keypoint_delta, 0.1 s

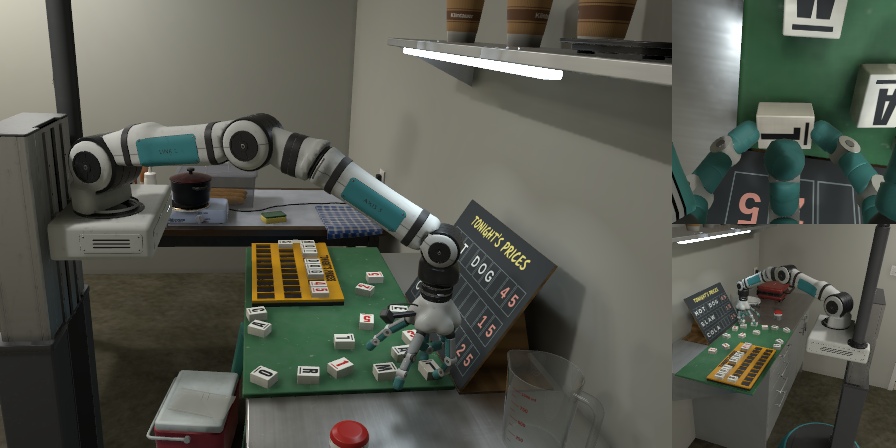R 212 617 980, -1 100 0, 58 0 81, 96, tips 0 -119 127, 112 -36 129, 18 22 147, 13 -17 93, -25 -9 147. Base. Camera 653, 2 32 95, 100 -5 0

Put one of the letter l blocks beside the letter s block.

R501485501508500511490500487t500501500i500500500m493493496r500501500l511507495 B500500500
